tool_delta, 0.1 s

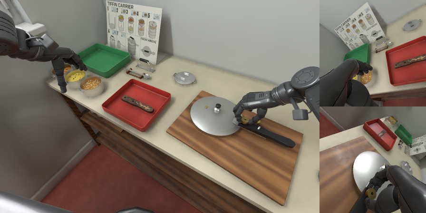R 288 498 358, 1 100 -1, -90 2 44, 19, tips 15 30 124, 24 63 125, 6 64 125, -10 40 64, -21 39 58. L -309 316 429, 0 100 0, -23 0 -97, 96, tips 15 12 123, 21 -106 124, 4 -106 125, -13 -107 122, -28 -104 102. Base. Camera 1368, -5 75 67, 100 7 0

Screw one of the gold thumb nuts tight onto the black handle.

R500500499500500554484t502517495i498491497m500491496r500500497l501500497 L500500500500500500500 B500500500
